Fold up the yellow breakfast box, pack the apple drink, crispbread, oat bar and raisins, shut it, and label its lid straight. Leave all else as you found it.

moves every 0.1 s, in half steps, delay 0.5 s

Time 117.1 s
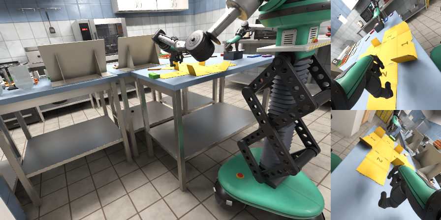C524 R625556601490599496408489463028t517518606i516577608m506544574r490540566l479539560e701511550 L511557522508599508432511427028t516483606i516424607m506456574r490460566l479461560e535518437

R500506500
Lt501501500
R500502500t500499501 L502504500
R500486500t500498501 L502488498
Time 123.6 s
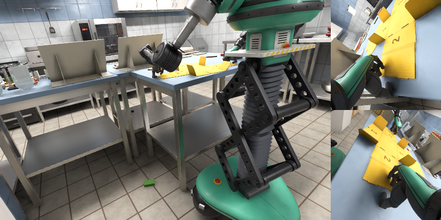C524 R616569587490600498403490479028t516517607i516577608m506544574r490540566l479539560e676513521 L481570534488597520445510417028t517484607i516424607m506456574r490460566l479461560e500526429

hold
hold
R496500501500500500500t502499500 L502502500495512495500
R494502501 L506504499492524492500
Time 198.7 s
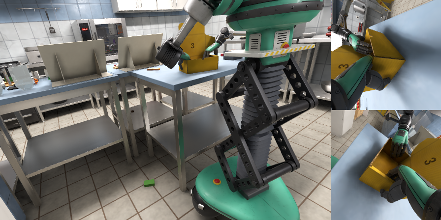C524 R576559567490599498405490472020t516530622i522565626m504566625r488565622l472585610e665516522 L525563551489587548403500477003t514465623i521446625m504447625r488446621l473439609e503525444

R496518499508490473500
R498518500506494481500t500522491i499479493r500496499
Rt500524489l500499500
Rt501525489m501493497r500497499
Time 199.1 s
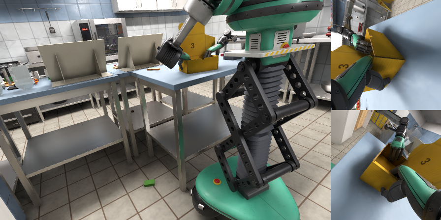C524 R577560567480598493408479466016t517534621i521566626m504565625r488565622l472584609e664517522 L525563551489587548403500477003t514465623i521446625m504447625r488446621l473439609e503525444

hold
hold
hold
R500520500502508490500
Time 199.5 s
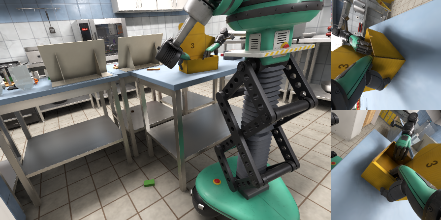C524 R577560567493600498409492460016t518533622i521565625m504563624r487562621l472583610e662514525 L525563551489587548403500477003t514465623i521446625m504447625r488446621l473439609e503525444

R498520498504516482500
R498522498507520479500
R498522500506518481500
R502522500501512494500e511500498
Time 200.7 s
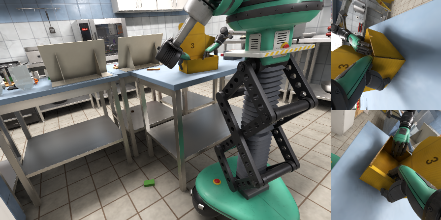C524 R577560567493600499404493472013t516533622i522561624m505562623r487561621l472583610e666515523 L525563551489587548403500477003t514465623i521446625m504447625r488446621l473439609e503525444

R492516498510488474500
R492514498509492475500
hold
hold
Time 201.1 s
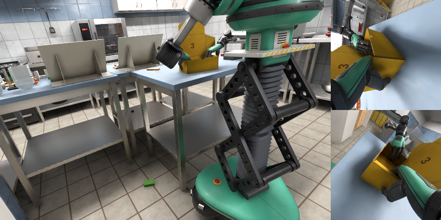C524 R578560567480598493408479467009t517537620i522561625m505561623r487561620l472583610e665516522 L525563551489587548403500477003t514465623i521446625m504447625r488446621l473439609e503525444

hold
R496516499502506492500
R495518497503514484500
R493518496507520479500
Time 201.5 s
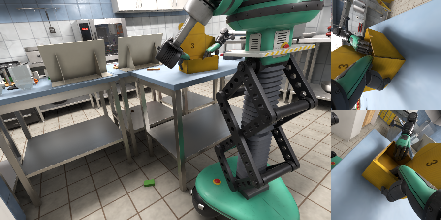C524 R578560567493600498408493461009t517536621i522561624m505560623r487559620l472582610e662514525 L525563551489587548403500477003t514465623i521446625m504447625r488446621l473439609e503525444

R494518499506518481500
R498520500501512496500
R500518500495504511500
R504516501493500523500
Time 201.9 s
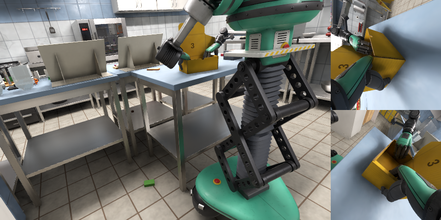C524 R577560567497600499407497464009t517536621i522560624m505560623r487559620l472582610e663514525 L525563551489587548403500477003t514465623i521446625m504447625r488446621l473439609e503525444

R502514502490496526500t503525489i498485494m500494499r500499500l500499500
R500512502490492526500t503524490i498484494
R498512500491488523500t503522491
R496512501495488515500i500482493m500494498r501498500l500499500
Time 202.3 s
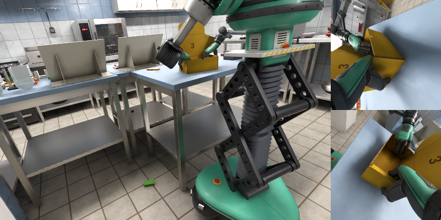C524 R577560567500600501404501473006t516536621i522557623m505558622r487559620l472582610e664514525 L525563551489587548403500477003t514465623i521447625m504447625r488446621l473439609e503525444

R494512501497488503500m500493497
R490512498505488487500i500481492
R489512495510488474500
R491512496509492477500
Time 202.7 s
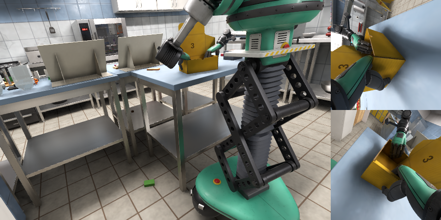C524 R578561567483598495407482469003t516539620i520557624m505558623r487559620l472581610e666516522 L525563551489587548403500477003t514465623i521447625m504447625r488446620l473439609e503525444

hold
Rt499523490i495483492m500496499r500499500l500499500 Lt502468484i499520490m501510494
hold
hold
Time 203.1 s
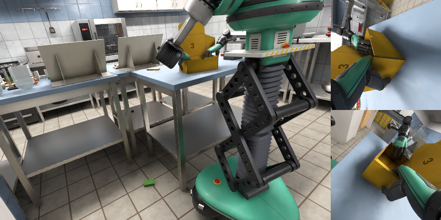C524 R578560568489599496408488462003t518539621i525557625m504556623r488557620l472580610e663515524 L525563551489587548403500477003t514465623i521447625m504447625r488446620l473439609e503525444

R497508495514500503500t499516494i496487494m500498498 L498506502504506501500t501475489i500516493m501508496
R498504491527504506500t498510497i497490496m500499499 L496500501504510501500t500481493i501513495m501507497r500500501
R498504489537504510500t497506499i498492497m500501500r499501501 Lt500485495i502510497m501505498r500499501
R498506491539502511500t498503500i499493498 L497500503t499487496i503508497m501504498r499500500
R500506492539500511500t499502499i499495498m500501500 Lt498489496i501507497m500503498r500501500l500499500
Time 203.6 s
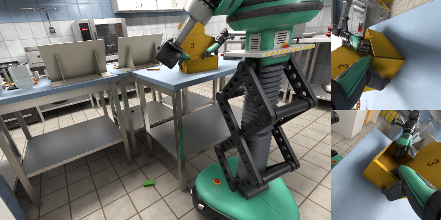C524 R578560567493600498408493461003t518538621i524557625m504556623r488557620l472579609e662514525 L525564551489587547403500477003t513465623i519447625m504447624r488446620l473439609e503525444

R499508494537500510500t499501500m500501501l500501500e544502477 Lt498490497i501506498m500502499
R501508494537500510500t499503500i500494499m500499501 Lt498491497m500501499
R501508496533500509500i500495500m500499501 Li500505498
R501512496521500507500t500503499i500496499 L498504500t498492498i499505498l500499500
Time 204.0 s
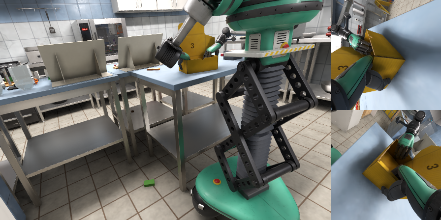C524 R578560567489598516408496462005t516537622i521557624m504557623r488557621l472579610e671516520 L525563551490587548402500480005t513467624i520447626m504447625r488446621l473439609e502524445

R500520500510500502500t501504499i500494498m500499500l500501500 L498506500m500501500
R500524500 L500512500
R500528500i500495499 L500518500t498493498
R502530500 L500522500i500504499l500499500
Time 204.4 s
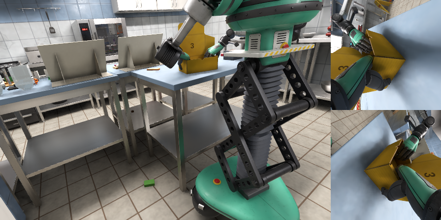C524 R577561566483590540408499462007t514535623i520556625m504557624r487557621l472580610e679516516 L525563551490587548402500480006t514467624i521447626m504447624r488447621l473438609e502524444

R502532502t502504499i500496499l500501500 L498524502
L498524502t502492498
R502530502 Ll500499500
Rl501501500
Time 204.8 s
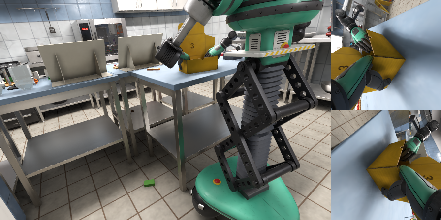C524 R577562566481587546407500462006t514534623i521556625m504556624r487557621l472581610e680517515 L525563551490587549402500480006t514468624i521447625m504447625r488447621l473437609e503524445

hold
hold
R503520503l500501500 L498518502
R503514503t502504499 L498514502t502493498l500499500
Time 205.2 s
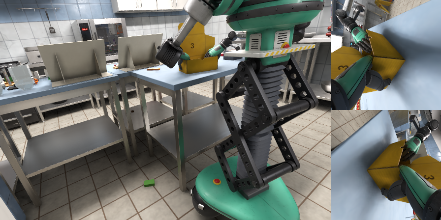C524 R577563566481587545407500462007t514534623i521555625m504556624r487557621l472582610e679517515 L525564551490587548402500480006t514468624i521447626m504447625r488447621l473436609e503524445

R502522502l500501500 L498522502
R502530502l500501500 L498530500
R503532503i500497499l500501500 L498532500
R503532503t501503499l500501500 Ll500499500
Lt502493499
Rl500501500
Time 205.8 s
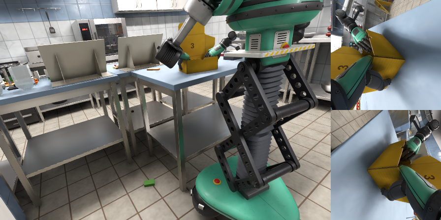C524 R577562566482587545407500462007t514534623i521555625m504556624r487557621l472583610e680517515 L525563551490587548402500480006t514468624i521447626m504447625r488447621l473435609e502524445

hold
hold
Rt501502500i500499500 Lt501497499i500502499
Rt500499500i500499500 Lt500500499i500501500
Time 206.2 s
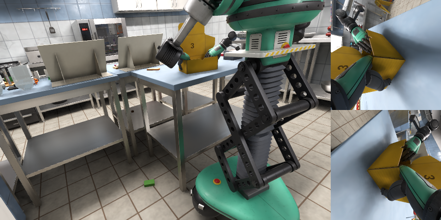C524 R577563566482588544407500462007t514533623i521555625m504556624r487557621l472585610e679517515 L525564551490587548402500480006t514468624i521447626m504447625r488447621l473434609e503524445

Ri500501500m500501500r500501500l500501500 Lt500501500i500499500m500499500r500499500l500499500
Rt500498500i500502500m500502500r500502500 Lt500501500i500498500m500498500r500498500l500498500
Rt500498500i500503500m500503500r500503500l501500500 Lt500502500i500497500m500497500r500497500l500497500
Rt500497500i500503500m500504500r500504500l500502500 Lt500503500i500497500m500496500r500496500l500497500
Rt500492501i500512500m500510501r500510500l500506498 Lt501507500i500488500m500489501r500491500l500492500
Rt501493501m500510501l500505499 Lt501507500i500486500m500487501r500487500l500490500
Rt501496501 Lt501504500i500489500r500490500l500494500
Rl500501500 Lt501499500m500495500r500494500l500499500
Rr500501500l500498501 Ll500503500
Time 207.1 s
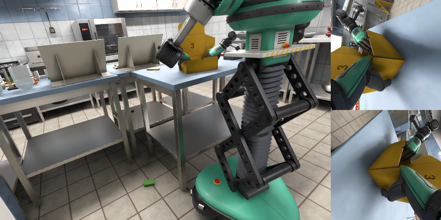C524 R577563566482588544407500462013t514531624i521558626m504559624r487560621l472586610e679517515 L525564551491588547402500480012t513471624i521445626m504445625r488445621l473432609e503524446

Ll500504500
Rl500497500 Ll500504500
Rl500496500
R503510505504498501500l500499500 L496510501502502500500
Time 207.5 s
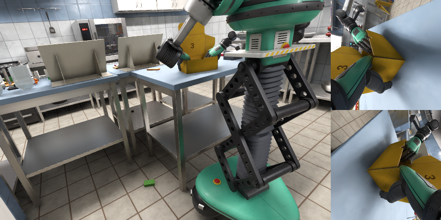C524 R577563566482588544407500462030t515524625i521569626m504569625r487569621l472592608e679517515 L525564551491588547402500480031t514478624i521431626m504432625r488432621l473423609e503524446

R503476505498498500500l500496500 L496474501498502500500
R501442504488500497500 L498440502488500497500
R498416498477506493500 L500414498477496493500
R500414490466510488500l500495500 L506414491465492490500
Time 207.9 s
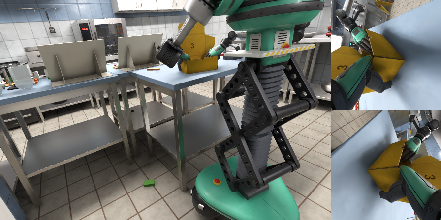C524 R577563566482588544407500462030t515524625i521569626m504569625r487570621l472588609e679517515 L525564551491588547402500480030t515476624i521431626m504431625r488431621l473427609e503524446

R501422488460512485500l500494500 L506422489457490491500
R502428490456512484500l500494500 L506428491455490490500
R502432492456512484500l500495500 L504430493453488490500
R499446494464508488500l500496500 L504444493463490492500
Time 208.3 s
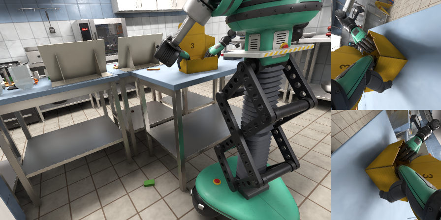C524 R578556566484591538407500463030t515524625i521569626m504569625r487570621l472583609e678514519 L524557551492591541402500480030t515476624i521431626m504431625r488431621l473428609e500521449

R499470496481504494500l500496500 L503468495480496496500
R501492496 L501492496
hold
L500502500500500500500
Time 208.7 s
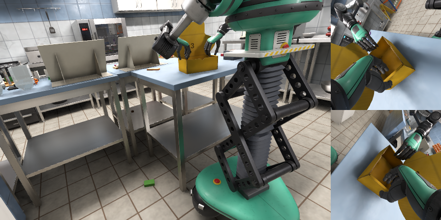C524 R578541563496599512405500470030t515524625i521569626m504569625r487570621l472576609e671509526 L526541548497599513404501473030t515476624i521431626m504431625r488431621l473428609e500513461

hold
hold
B499502499
B498505496
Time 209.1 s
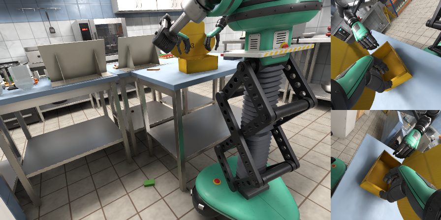C524 R578535562500600500404500473030t515524625i521569626m504569625r487570621l472572609e669508528 L526535547500600500405500470030t515476624i521431626m504431625r488431621l473428609e500510464

B497508492
B496512489
L498500498 B495515486
B494519483
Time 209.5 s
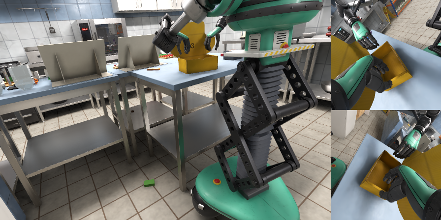C524 R579535562500600500404500473030t515524625i521569626m504569625r487570621l472572609e669508528 L526536547500600500405500470030t515476624i521431626m504431625r488431621l473428609e500510464

B493522480
B491526478
B490529475
B489532471
